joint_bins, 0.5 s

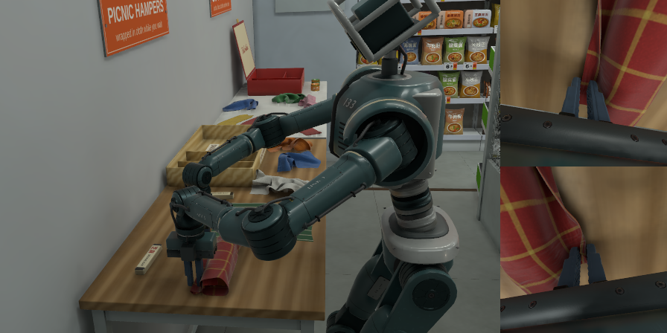R joints 71 2 -88 62 73 -82 -29, 503 32 20, -1 1 -100, 100 0 -1, 12. L joints 63 40 -78 90 70 -85 -41, 486 199 21, 0 0 -100, -100 0 0, 12. Torso joints 419. Base. Camera 170 1281 706, 15 -93 -34, -99 -14 -4

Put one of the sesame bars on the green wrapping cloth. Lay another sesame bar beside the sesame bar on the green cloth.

137 128 136 116 133 120 127 27 133 121 130 114 131 125 120 27 128 128 128 128
